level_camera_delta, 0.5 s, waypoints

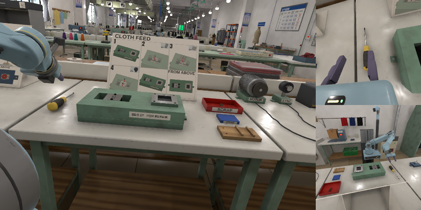R -323 181 652, -3 57 82, 100 0 4, 56. Base. Camera 298, 3 36 93, 100 -8 0

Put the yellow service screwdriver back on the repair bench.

R498452475500500500500 B500501500
